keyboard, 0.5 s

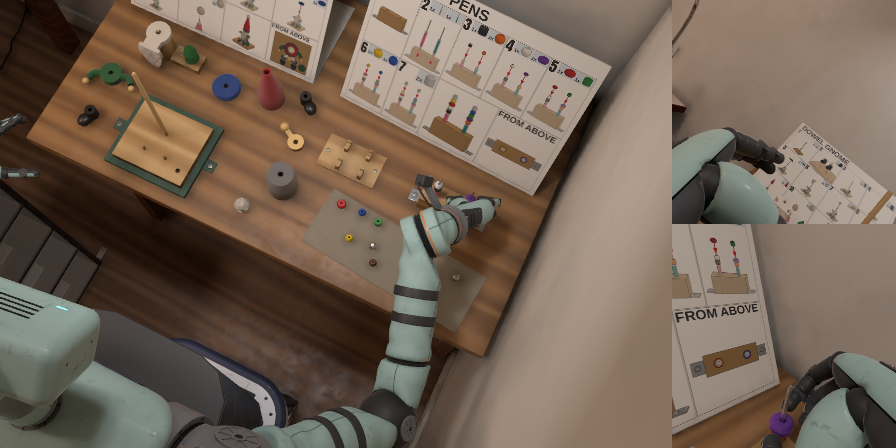R 230 1273 436, 0 83 56, 100 0 -1, 14, tips 14 20 91, 14 56 91, 5 37 57. L -518 1158 489, 94 1 34, 34 9 -94, 81, tips 13 10 103, 18 -89 104, 3 -89 105. Base. Camera 1368, -1 96 29, 100 1 0

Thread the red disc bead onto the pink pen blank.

R> a1 r1 s10 z2 middle 0 0 4
